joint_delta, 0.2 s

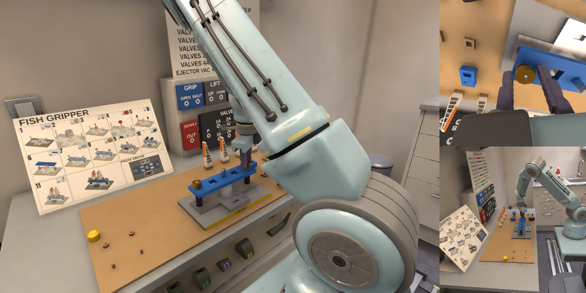R joints -13 39 -53 119 31 52 71, 449 -187 104, -1 -1 -100, -47 88 0, 33. Torso joints 516. Base. Camera -29 252 410, 76 -53 -37, -59 -80 -6

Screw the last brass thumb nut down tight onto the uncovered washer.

R550463589497445454296500 B500500500
